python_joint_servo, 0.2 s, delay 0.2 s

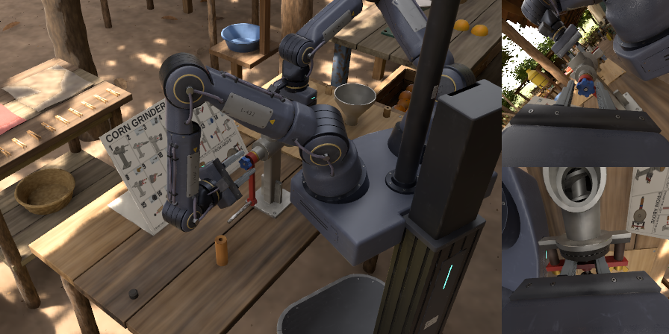R joints -20 60 54 104 123 -71 -9, 277 126 1019, 0 1 -100, 94 35 0, 30. L joints 62 41 -22 113 36 102 129, 206 321 1015, 35 -94 0, -63 -24 -74, 41. Torso joints 597. Base. Camera -682 829 1856, 66 -39 -64, -52 -86 -1
right.servo_j([-0.344, 1.043, 0.940, 1.815, 2.139, -1.241, -0.154])
right.gripper.move(0.030)
left.servo_j([1.078, 0.715, -0.387, 1.976, 0.631, 1.783, 2.256])
left.gripper.move(0.041)
torso.move(0.597)
base.move(0.000, 0.000, 0.000)

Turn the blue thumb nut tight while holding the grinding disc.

right.servo_j([-0.344, 1.042, 0.940, 1.815, 2.140, -1.244, -0.154])
right.gripper.move(0.000)
left.servo_j([1.038, 0.726, -0.438, 1.977, 0.642, 1.799, 2.436])
left.gripper.move(0.004)
